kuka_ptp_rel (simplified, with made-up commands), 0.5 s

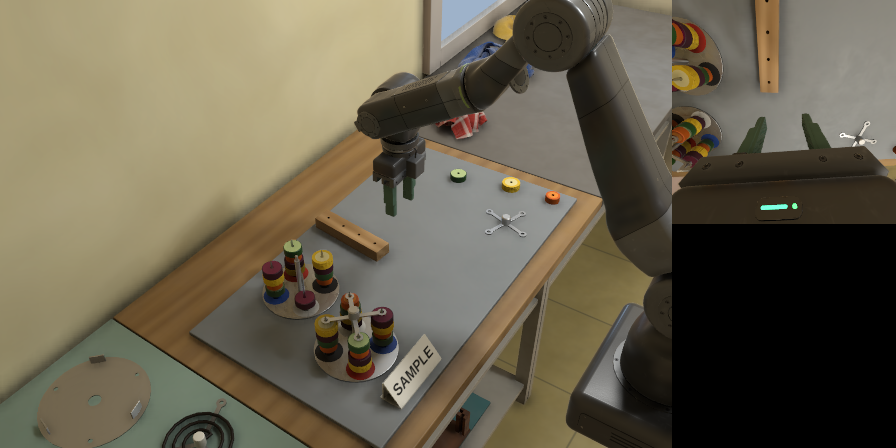R joints -2 42 78 0 60 2, 600 -48 141, 0 1 -100, 0 -100 -1, 51. Torso joints 449. Base. Camera -3 862 983, 50 -59 -63, -79 -60 -6

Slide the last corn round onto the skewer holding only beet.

PTP_REL {A1 12.19, A2 -0.23, A3 1.60, A4 0.00, A5 -1.35, A6 -12.19}
